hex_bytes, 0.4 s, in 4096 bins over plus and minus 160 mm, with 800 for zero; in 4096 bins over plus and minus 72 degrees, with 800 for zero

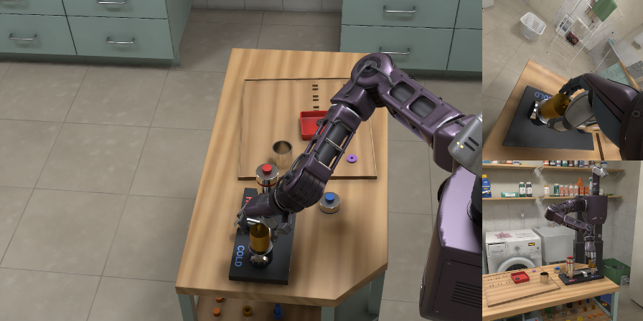R -30 1211 964, 0 100 -1, -89 1 46, 51, tips 13 8 105, 20 71 106, 5 71 105, -8 34 56, -18 33 49. Base. Camera 1319, -4 72 70, 100 6 0

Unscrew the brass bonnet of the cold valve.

7FF80E7FF8017F5D345F5800800800800800800800800800800800800800800800800800800
